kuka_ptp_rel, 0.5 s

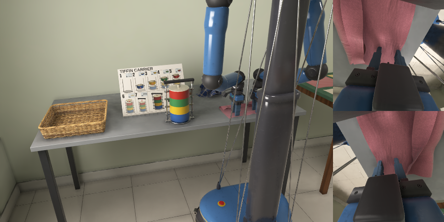R joints -26 -23 104 0 -81 -63, 256 -129 13, 0 0 -100, 100 -1 0, 33. L joints -50 -12 96 0 -84 -41, 254 10 13, 0 0 -100, -100 1 0, 39. Torso joints 807. Base. Camera -1108 702 715, 89 -17 -42, -21 -98 -4

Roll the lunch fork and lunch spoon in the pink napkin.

R: PTP_REL {A1 1.36, A2 1.11, A3 -0.72, A4 0.17, A5 -0.39, A6 -1.01}
R: GRIP(17.5)
L: PTP_REL {A1 1.30, A2 0.65, A3 -0.56, A4 -0.11, A5 0.26, A6 -1.34}
L: GRIP(22.7)
